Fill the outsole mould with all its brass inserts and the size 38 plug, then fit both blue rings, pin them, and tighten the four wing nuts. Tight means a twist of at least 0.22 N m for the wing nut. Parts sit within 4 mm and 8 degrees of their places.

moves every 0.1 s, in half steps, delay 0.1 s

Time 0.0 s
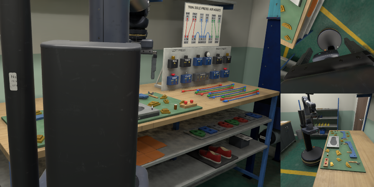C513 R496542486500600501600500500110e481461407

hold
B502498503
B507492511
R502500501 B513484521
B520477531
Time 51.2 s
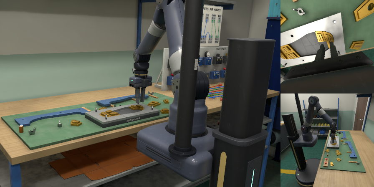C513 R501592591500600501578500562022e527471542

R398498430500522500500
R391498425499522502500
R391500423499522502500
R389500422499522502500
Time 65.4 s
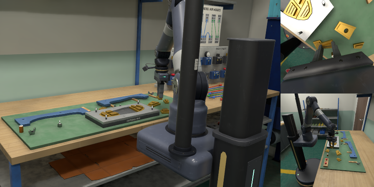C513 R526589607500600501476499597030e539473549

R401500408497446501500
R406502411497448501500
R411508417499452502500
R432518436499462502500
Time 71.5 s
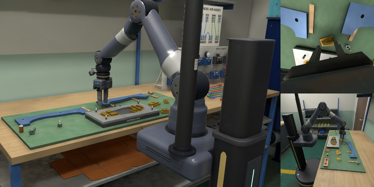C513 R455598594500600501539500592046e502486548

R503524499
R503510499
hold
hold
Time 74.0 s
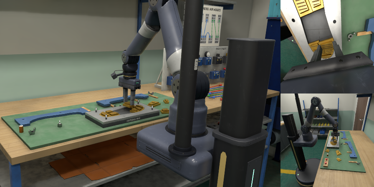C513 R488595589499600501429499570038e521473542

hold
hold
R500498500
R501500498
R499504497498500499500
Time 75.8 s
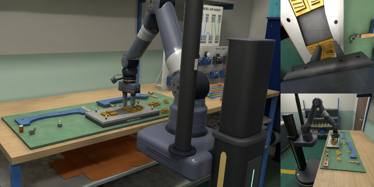C513 R488600589500600500429500570042e518476546

R503490499
R503476499
R504464501502504501500
R510460500500512500500
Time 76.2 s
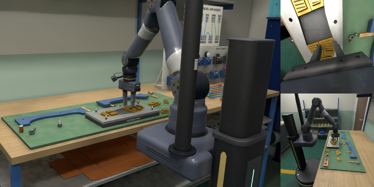C513 R488597589500600500429500570042e519475545

R524470504500530500497
R542486509500552500500
R559496513500570500500
R568500515500584500500
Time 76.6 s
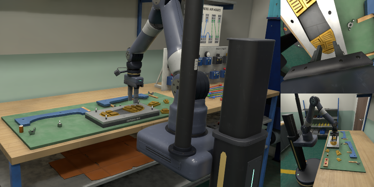C513 R495592590499600500452499588039e524472541

R571500517500590500500
R574498516501592498500
R574498516501594498500
R571500517500592500500
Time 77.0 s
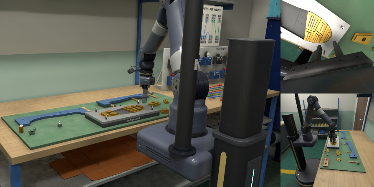C513 R510592594500600501518499598039e531470542

R574500516500594500500
R574500516500592500500
R568502515500588500500
R563506514498582499500
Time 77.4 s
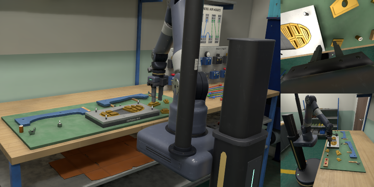C513 R526592598499600501577500564039e538470543

R551510511499564497500
R534512507501542498500
R515510503500520500500
R504504501500508500500
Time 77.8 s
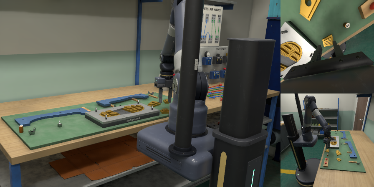C513 R535594600500600501596500527039e542471546

hold
R501498498
hold
R501510498
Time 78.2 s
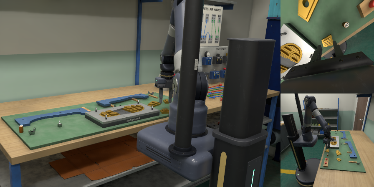C513 R536594600500600501597500525039e542471547

R501528498
R500540500500502500500
R500542500
R499532497
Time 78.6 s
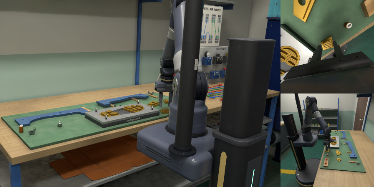C513 R536601600500600500597500525039e542473551

R501518498
R500506500
hold
hold
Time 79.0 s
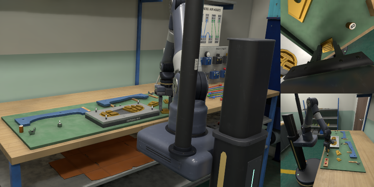C513 R536605600500600501597500525039e541476554

R501498498500500500482
hold
hold
R500500500
hold
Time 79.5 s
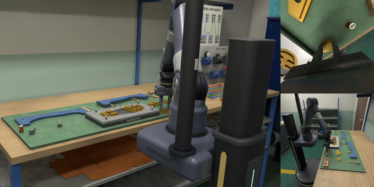C513 R536604600500600501597500525032e541476554

hold
R500480500
R498458499
R488438492500510500500
R472430484500522500500
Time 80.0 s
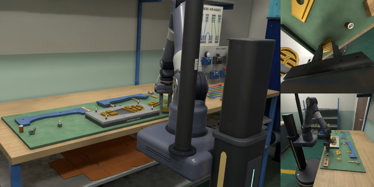C513 R535600600500600501597500525032e541474551

R442446468500546500500
R413470453500570500500
R394488442500584500500
R384496435500592500500
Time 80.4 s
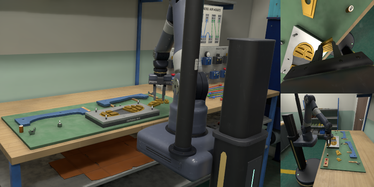C513 R524589594500600501600500492032e538468539

R384502435499592502500
R389508439501590503500
R413518450501572503500
R440526467499548502500
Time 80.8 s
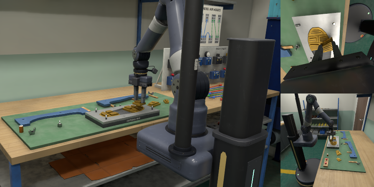C513 R499590580500600501572500431032e528467534

R471528482499526502500
R489522495500510500500
hold
R502502501
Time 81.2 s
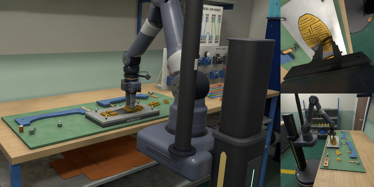C513 R490596575500600500554500416032e522470536

hold
hold
R501498498
R500500500
R498504499
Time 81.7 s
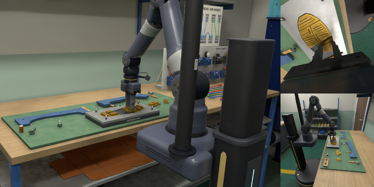C513 R490596575500600500554500416032e522470536

R500506500
R501508498
R503508499
R503506499
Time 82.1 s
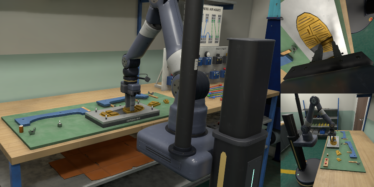C513 R490598575500600500554500416032e521471537

R503506499
R503508499
hold
hold
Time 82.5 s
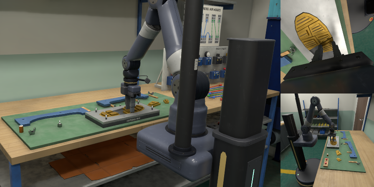C513 R490600575500600500554500416032e520472538

hold
R501500498499500502510
R501500498499500502506
hold
hold
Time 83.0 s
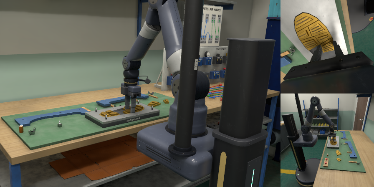C513 R490600575500600500554500416041e520472539

R500492500
R500474500
R505462503500496500500
R513462513502486501500
